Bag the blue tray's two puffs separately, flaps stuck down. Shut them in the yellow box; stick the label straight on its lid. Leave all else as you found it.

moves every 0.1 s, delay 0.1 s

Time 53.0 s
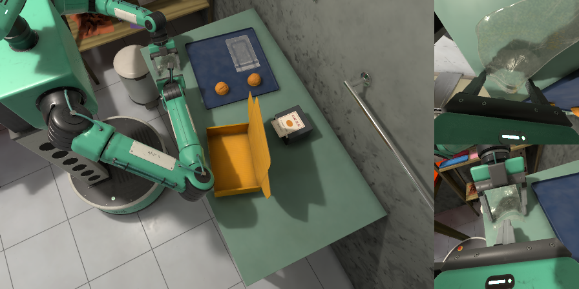C569 R447785439478556580597500526000e482738307 L444795448515583446595501530090e356765523

L500501500500500500489
hold
hold
hold
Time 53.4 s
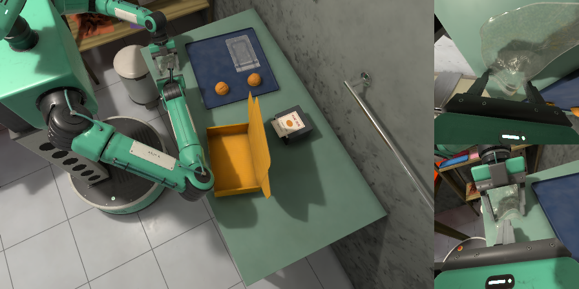C569 R447785439478556580597500526000e482738307 L444795448515583446595502530079e356765523

hold
hold
R501496503502500501500e504494503
R502492507503499501500e506492505
R501492512504498501500e506494510
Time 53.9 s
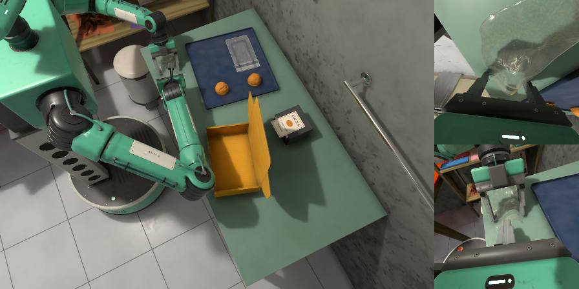C569 R447784440478555581596500526000e483738307 L444795448515583446595502530079e356765523

R498495516504498501500e505498515
R497500515503498501500e504501515
R498505511502499501500e502503512
R498508506502499500500
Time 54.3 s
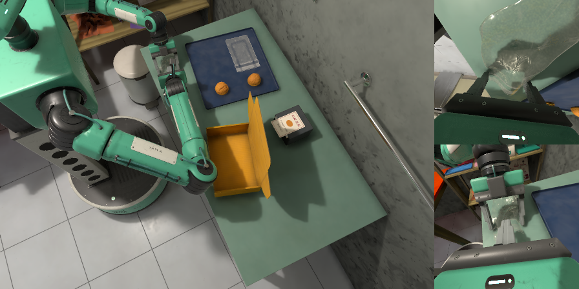C569 R447783446475551582596500529000e485737312 L444795448515583446595502530079e356765523

R499510502
R499511500
R499512499
R499512499501500500500
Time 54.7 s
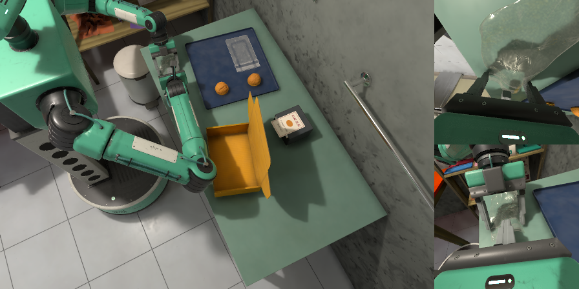C569 R447788447474549583596500530000e484739314 L444795448515583446595502530079e356765523

R499511500
R499510500
R499507500
hold
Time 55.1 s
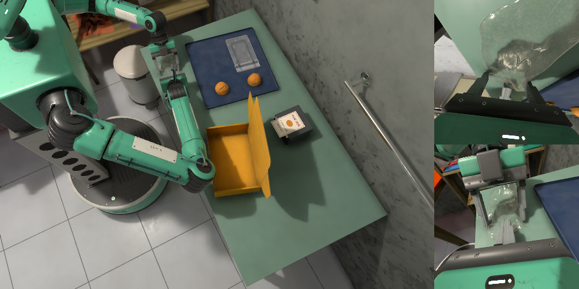C569 R447793447474549583595500530000e483741314 L444795448515583446595502530079e356765523

R499501500
hold
hold
R500499500
R501499502
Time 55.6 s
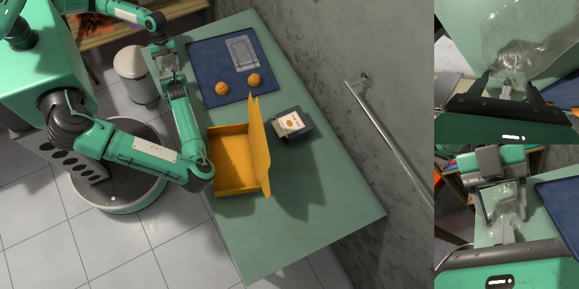C569 R447793447474549583595500530000e483742314 L444795448515583446595502530079e356765523

R501499504
R501499505
R500499505
R499500506
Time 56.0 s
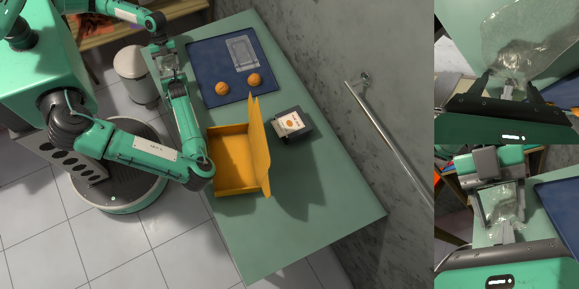C569 R447793448474549583595500530000e483742316 L444795448515583446595502530079e356765523

R498500505
R498499504
hold
hold
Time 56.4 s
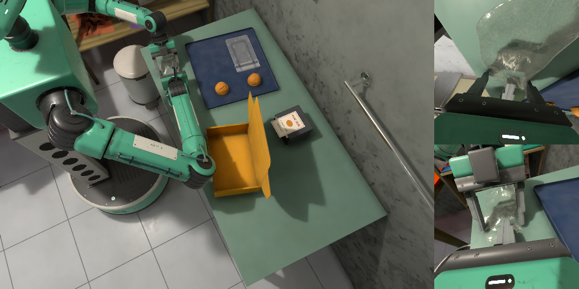C569 R447793451474549583595500530000e483743318 L444795448515583446595502530079e356765523

hold
R497499502
R496499505
R496499507
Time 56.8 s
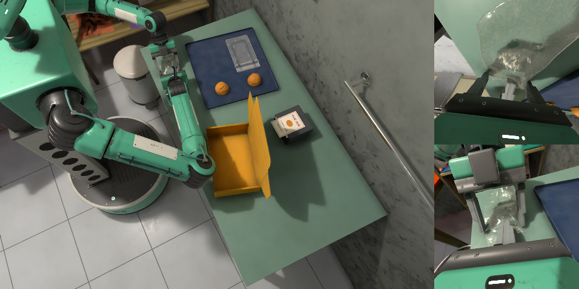C569 R447793451474549583595500530000e483743318 L444795448515583446595502530079e356765523

R496499506
hold
R499500501
hold
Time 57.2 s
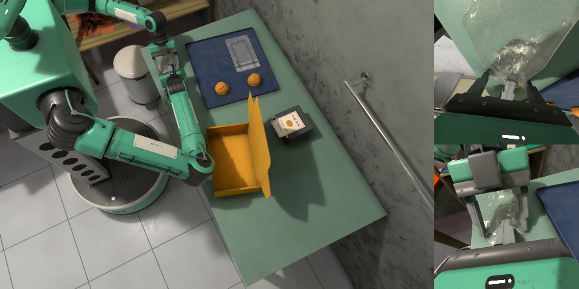C569 R446793454474549583595500530000e483745320 L444795448515583446595502530079e356765523

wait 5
L499499499
R499500499 L499497499500500500510
L500495499
L502493500501500500518
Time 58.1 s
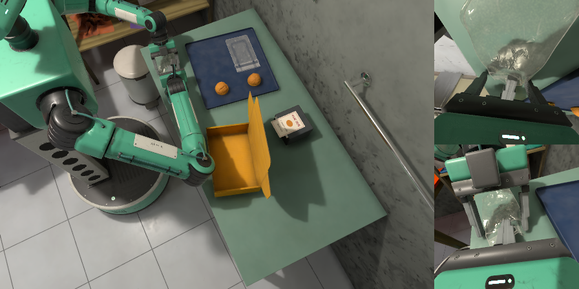C569 R446794454474549583596500530000e483745320 L444794448515583446595502530089e356765523

L503493501
L504494501502500500507
L503493500503500500500
L502490498503500501500
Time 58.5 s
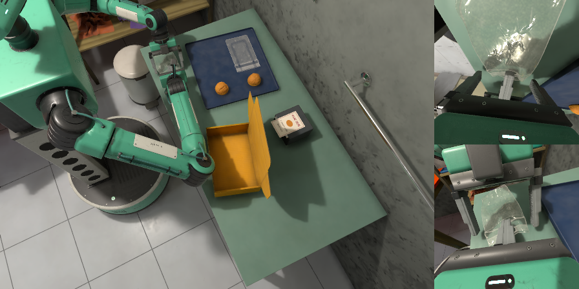C569 R446794454474549583596500530000e482745320 L446791448515584448595501530110e360764523

L502489498503500501500
L501490498503500501500
L500493498
L499497499501500500500
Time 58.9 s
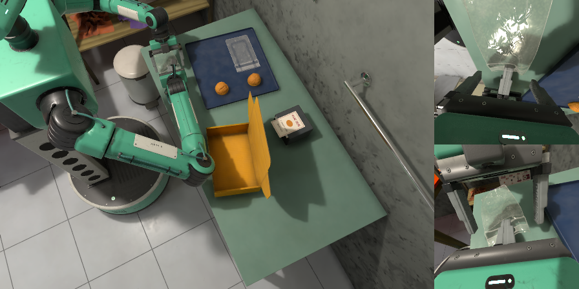C569 R446794453474549583596500530000e482745320 L447788448514586451595501530110e363763523

hold
hold
L499498500500496500492
L499497501501491500478
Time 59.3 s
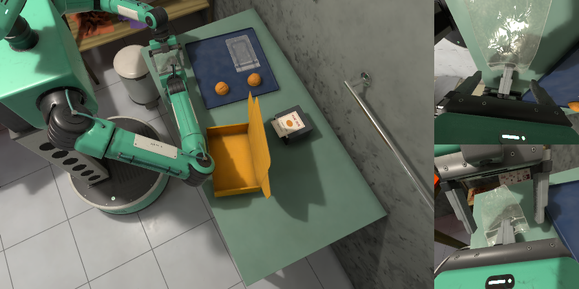C569 R446794454474549583595500530000e482745320 L447788448514587452595501530110e363763523

L498496501501487500500
L498496501501486501487
L500497500501488501500
L501500498501492500488
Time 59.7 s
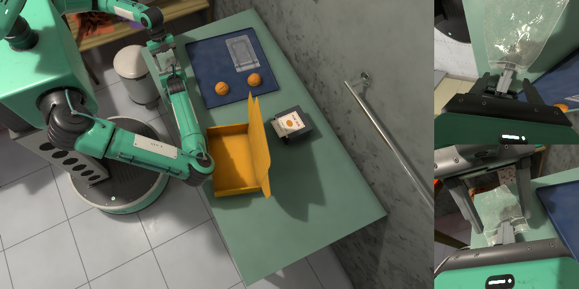C569 R446794453474549583595500530000e482745320 L446786449522587457588501547075e361763523

L502502495501496500500
L502504494501499500492
L502504494
L502503496501500501500
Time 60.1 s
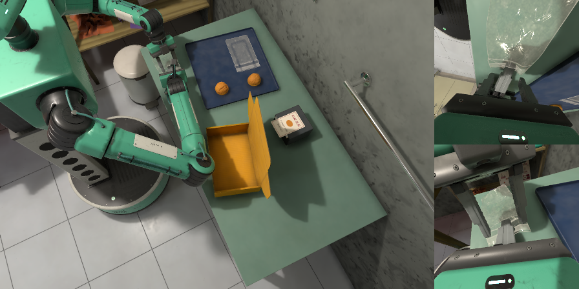C569 R446794453474549583596500530000e482745320 L448788446524588459586501552055e362765521

L501501498
L500500499500500500500
L499502500
L499506501
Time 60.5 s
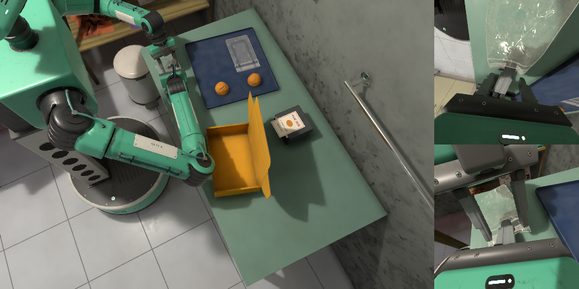C569 R446794453474549583595500530000e482745320 L448789446523588459586501552055e363765521

L498510501
L498511500
L499510500
L499508500
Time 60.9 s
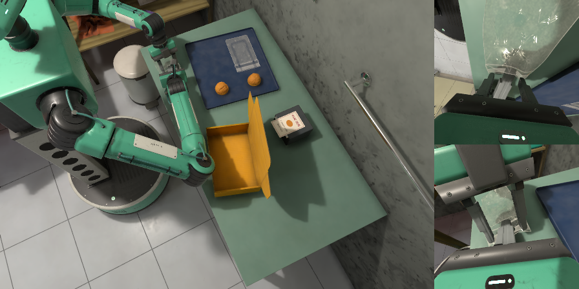C569 R446794453474549583595500530000e482745320 L448793446523588459586501552055e361766521

L499505500
L499503500
L500502499
hold
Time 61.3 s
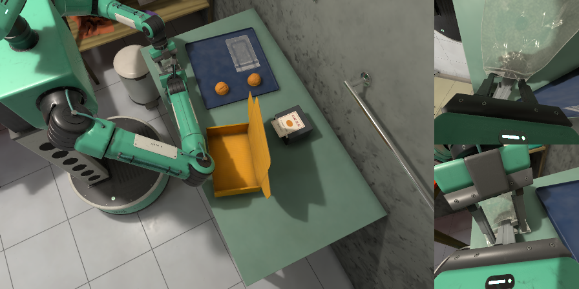C569 R446794453474549583595500530000e482745320 L448795447524588459586501552055e360767520

hold
hold
R498499500500497500500e510484508
R498499500500495500500e517470516
R498498501500493500500e523454525
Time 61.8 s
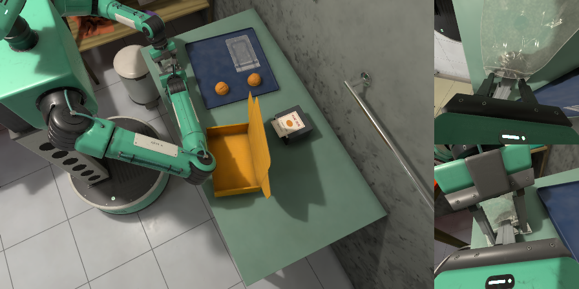C569 R446793454472549583595500532000e484743321 L448795446524588459586501552055e360767520

R497498501500491501500
R498498501501491500500
R502498500500492499500
R500498499500492499500
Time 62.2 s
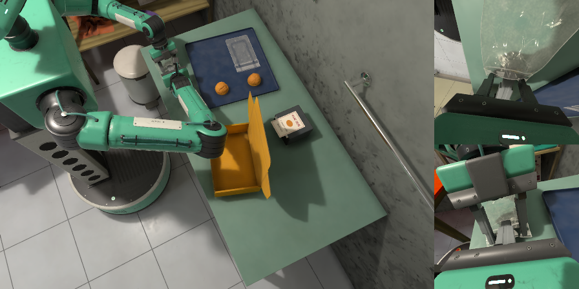C569 R445793454461548579590500544000e495711342 L448795446524588459586501552055e360767520

R499498500500492500500
R496500501500494501500
R495499504501497501500
R494499504e499506504
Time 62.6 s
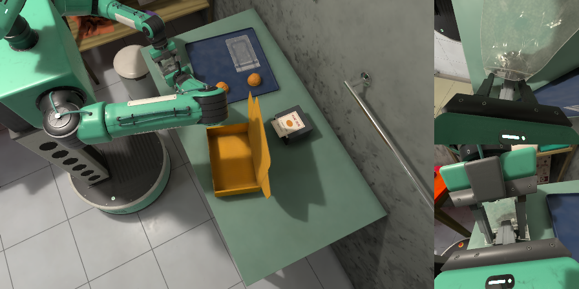C569 R445793455455547576586500551000e494699355 L448795446524588459586501552055e360767520

R495499504501500501500e500511498
R497500502e500509498
R499500501501500500500e500503500
Re500499501
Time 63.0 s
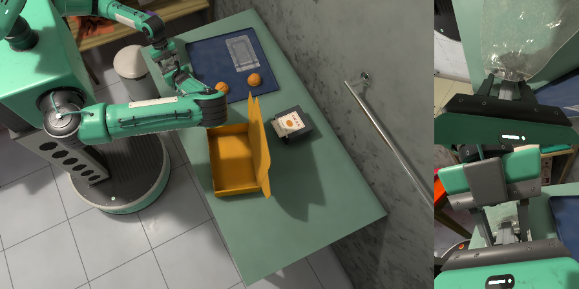C569 R443793456454546576586500552000e494702354 L448795446524588459586501552055e360767520

R499499499
hold
R499499500
R498498501501500501500
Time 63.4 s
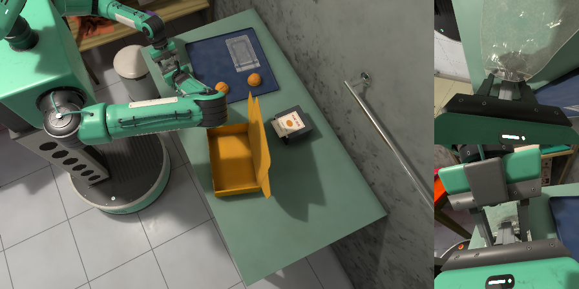C569 R443793456454545576586500552000e494703353 L448795446524588459586501552055e360767520

R497496503502500501500
R497494503502500501500
R498492502502500501500
R498490502503500502500
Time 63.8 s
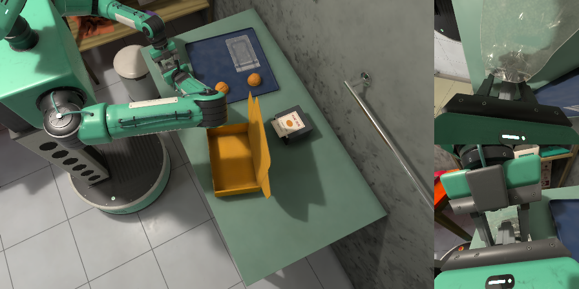C569 R443791458454543577586500552000e494703354 L448795446524588459586501552055e360767520

R498491502503500502500
R498493501502500501500
R498494501
R499496500501500500500
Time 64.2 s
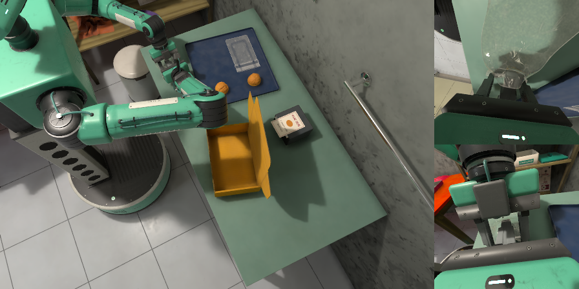C569 R442788459453540579586500551000e494703353 L448795446524588459586501552055e360767520

hold
hold
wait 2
R500498497
R500496495
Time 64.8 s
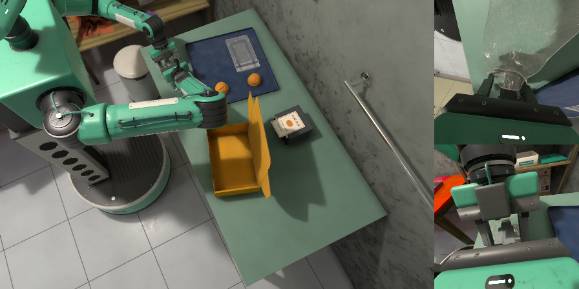C569 R442788459453539579586500552000e494703353 L448795447523588459586501552055e360767520

R501494495
R501493496
L499501500
R499497499
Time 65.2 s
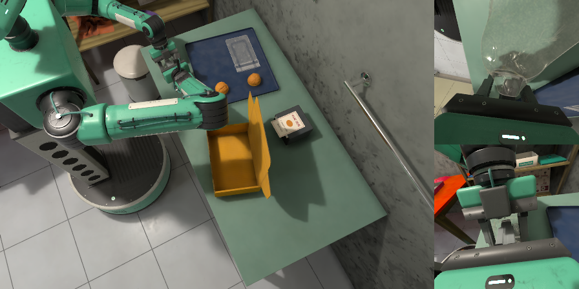C569 R443786457453539579586500552000e495701351 L448795446524588459586501552055e360767520

hold
hold
hold
hold
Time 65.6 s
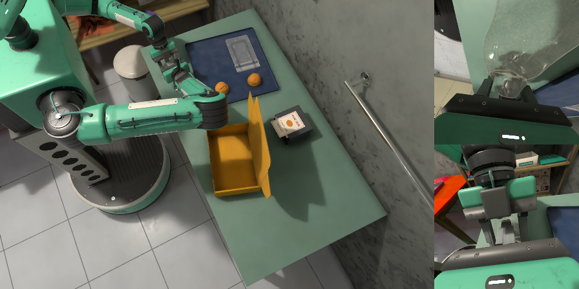C569 R443786457453539579586500552000e495700351 L448795447524588459586501552055e360767520

hold
hold
hold
hold
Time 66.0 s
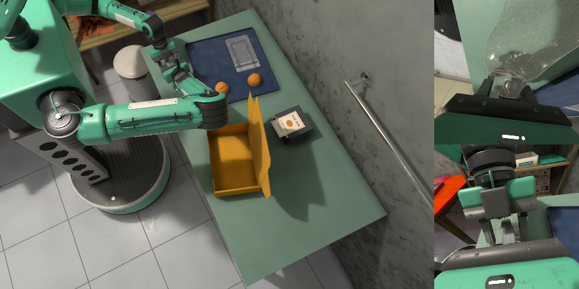C569 R443786457453539579586500552000e495700351 L448795447524588459586501552055e360767520

hold
hold
hold
hold
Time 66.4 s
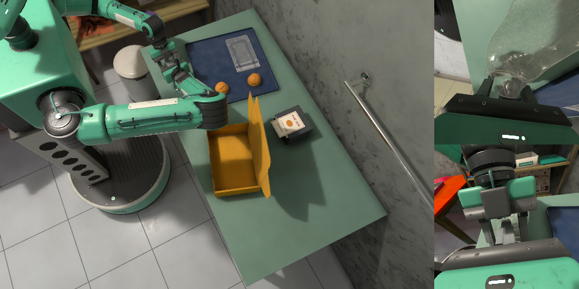C569 R443786457453539579586500552000e495700351 L448795447524588459586501552055e360767520

hold
R499505499498500499500
R500511497496500498500
R503515494495500497500
R505514490494500496500
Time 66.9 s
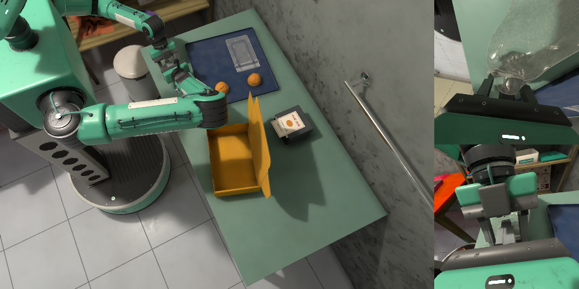C569 R443788457453542578586500552000e495700352 L448795447524588459586501552055e360767520

R508508485495500497500
R510501481497500498500
R511496479496501497500
R510494480495502497500
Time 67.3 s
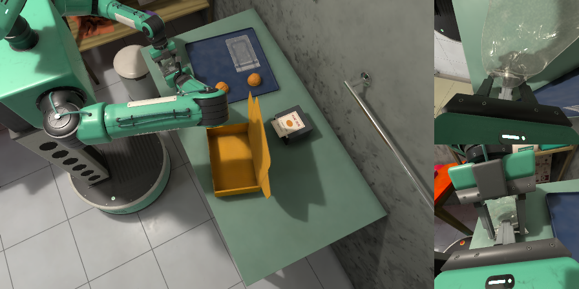C569 R447792450455550574586500551000e495695349 L448795447524588459586501552055e360767520

R509493483496503497500
R506494487497502498500
R503496493498501499500
hold
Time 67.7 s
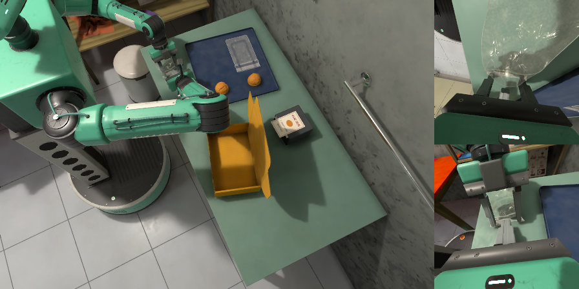C569 R451789444460555573587500549000e495690344 L448795447524588459586501552055e360767520

R499499500
hold
R498499498 L499499499
R496499494499501499500 L499493500
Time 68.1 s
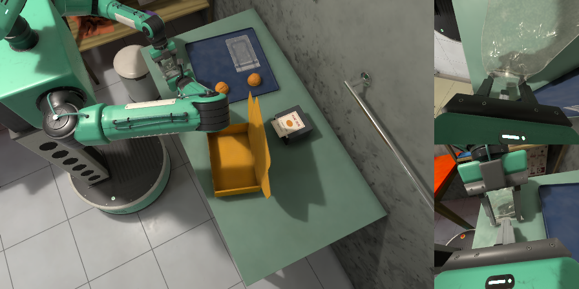C569 R451789444460556573587500548000e495690344 L448795447524588459586501552055e360767520

R493498489498502499500 L499484500
R490497482497503499500 L498474500
R487496478496503499500 L499468501
R486496477496503498500 L507469502
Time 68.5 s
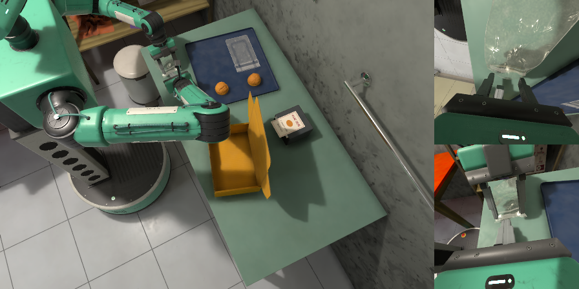C569 R448788440462558572589500546000e496695335 L447789447523588459586501552055e362765522

R487496478497503498500e493533457 L517473502
R489497481497502498500e494520469 L531480502
R491497486497502498500 L543485502
R494499492 L548489500500498500500
